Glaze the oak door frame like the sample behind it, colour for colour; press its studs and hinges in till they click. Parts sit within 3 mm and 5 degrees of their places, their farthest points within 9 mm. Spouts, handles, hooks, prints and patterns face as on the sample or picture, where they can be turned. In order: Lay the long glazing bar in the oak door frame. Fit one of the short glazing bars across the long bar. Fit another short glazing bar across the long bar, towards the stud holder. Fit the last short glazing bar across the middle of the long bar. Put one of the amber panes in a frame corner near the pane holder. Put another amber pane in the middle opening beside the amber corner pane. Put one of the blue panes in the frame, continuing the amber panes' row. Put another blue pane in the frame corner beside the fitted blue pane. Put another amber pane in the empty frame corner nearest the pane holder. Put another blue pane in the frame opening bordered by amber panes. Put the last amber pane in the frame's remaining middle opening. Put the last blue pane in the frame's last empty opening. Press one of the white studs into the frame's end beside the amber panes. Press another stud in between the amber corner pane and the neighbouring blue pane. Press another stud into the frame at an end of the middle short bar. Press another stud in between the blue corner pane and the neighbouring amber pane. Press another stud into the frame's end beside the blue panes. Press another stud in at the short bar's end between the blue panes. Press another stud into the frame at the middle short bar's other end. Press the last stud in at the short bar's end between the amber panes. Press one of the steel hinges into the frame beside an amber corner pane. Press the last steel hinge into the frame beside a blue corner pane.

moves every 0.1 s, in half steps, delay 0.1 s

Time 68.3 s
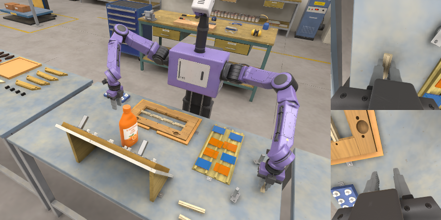C538 R436698503500600500454500411035e434612581 L620713384500600500408500540015e642621456

L411478594e507452528
L405492600e497456521
L403498601501502502500
L403500601501502502500
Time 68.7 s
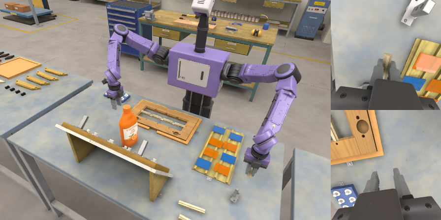C538 R436698503500600500454500411035e434612581 L606707399500600500409501541015e644612461

L401500602e466458508
L402500603e458460506
L404500603e452462502
L403500601502502499500e443462502
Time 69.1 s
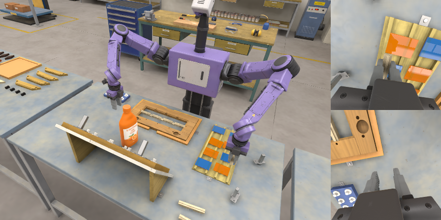C538 R436698503500600500454500411035e434612581 L589707416500600499409500541015e639604463

L403500601e435464499
L401502602501502502500
L402502603501502502500
L402502603
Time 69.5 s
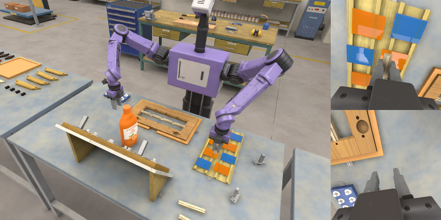C538 R436698503500600500454500411035e434612581 L573707433501600500409501542015e628597464

L402500603e411474509
L401500602501502502500e409480510
L402500603e409484515
L403500601
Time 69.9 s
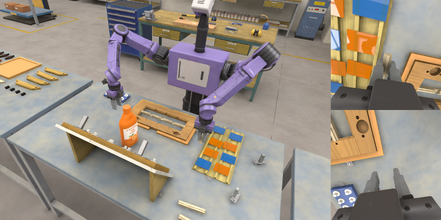C538 R435698503500600500454500411035e434612581 L556707450500600499410501543015e613592465

L402502603503502501500
L402502603
L400502604503502501500e404500531
L401502602501502502500e406506536
